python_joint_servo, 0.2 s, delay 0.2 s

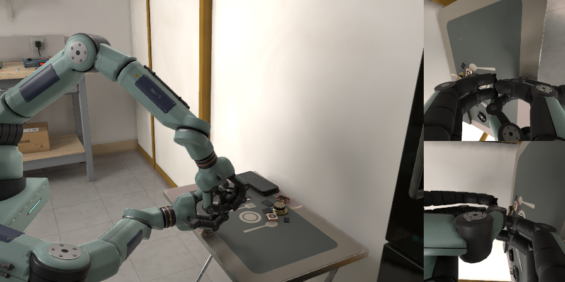R joints 22 95 54 99 -7 -67 126, 764 140 101, 89 46 0, 0 0 -100, 2, tips 0 -14 158, 15 12 160, -15 10 160. L joints -24 55 -13 80 -56 46 62, 778 111 102, 41 21 -89, -79 -41 -46, 0, tips 0 13 159, 15 -9 160, -15 -10 160. Torso joints 249. Camera 708 -881 668, 1 94 -34, 100 0 2
right.servo_j([0.390, 1.656, 0.934, 1.728, -0.118, -1.174, 2.207])
right.gripper.move(0.002)
right.move_thumb(0.000, -0.014, 0.158)
right.move_index(0.015, 0.012, 0.160)
right.move_middle(-0.015, 0.010, 0.160)
left.servo_j([-0.424, 0.953, -0.228, 1.390, -0.982, 0.800, 1.085])
left.gripper.move(0.000)
left.move_thumb(0.000, 0.013, 0.159)
left.move_index(0.015, -0.009, 0.160)
left.move_middle(-0.015, -0.010, 0.160)
torso.move(0.249)

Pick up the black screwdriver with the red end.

right.gripper.move(0.000)
right.move_thumb(0.000, -0.011, 0.157)
right.move_index(0.015, 0.009, 0.159)
right.move_middle(-0.015, 0.009, 0.158)
left.gripper.move(0.003)
left.move_thumb(0.000, 0.014, 0.159)
left.move_index(0.015, -0.010, 0.160)
left.move_middle(-0.015, -0.011, 0.160)
